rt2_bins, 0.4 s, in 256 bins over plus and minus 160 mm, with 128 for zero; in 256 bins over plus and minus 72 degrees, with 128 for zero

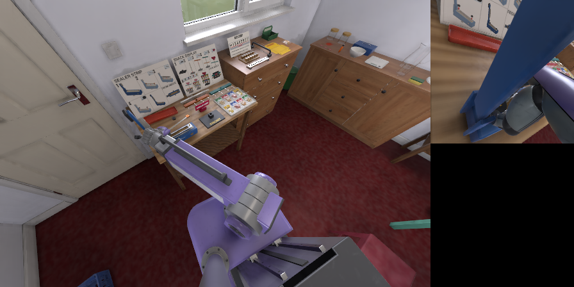R 634 217 87, 10 7 -99, 85 -52 5, 21, tips 14 28 121, 23 63 123, 6 65 122, -9 31 77, -18 32 69. Base. Camera 19 142 831, 49 -23 -84, -43 -90 0

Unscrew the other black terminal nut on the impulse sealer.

0 128 128 127 128 128 165 241 129 137 125 128 122 127 128 123 127 128 128 126 129 127 126 128 128 128
